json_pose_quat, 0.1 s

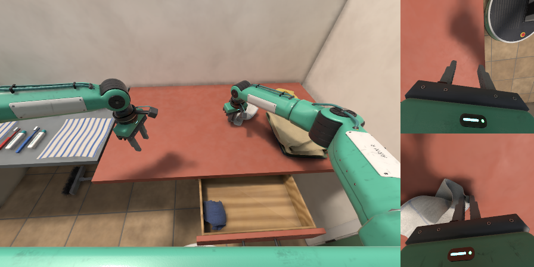R 784 -171 834, 16 5 -99, -35 94 -1, 11. L 510 220 973, -1 -9 -100, -97 25 -1, 49. Base. Head 0 48. Camera 134 1 1443, 67 0 -75, 0 -100 0
{"right": {"position": [0.784, -0.171, 0.834], "rotation": [0.085, -0.177, 0.980, 0.012], "gripper": 0.011}, "left": {"position": [0.510, 0.220, 0.973], "rotation": [0.031, 0.611, -0.791, 0.031], "gripper": 0.049}, "base": [0.000, 0.000, 0.000], "head": [-0.001, 0.839]}

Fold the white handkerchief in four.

{"right": {"position": [0.785, -0.177, 0.830], "gripper": 0.005}, "left": {"rotation": [0.031, 0.611, -0.791, 0.030]}, "head": [-0.003, 0.839]}
